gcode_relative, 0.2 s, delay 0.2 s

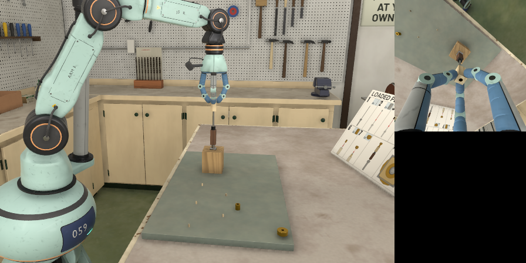R 371 347 1191, -1 1 -100, -31 95 1, 16, tips 0 -15 145, 15 8 146, -15 8 146. Base. Camera 753 -739 1397, -36 89 -27, 93 38 0

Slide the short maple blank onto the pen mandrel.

G91 G1 X-0.7 Y1.3 Z1.1 A0.1 B-0.1 C-14.8 S1.8
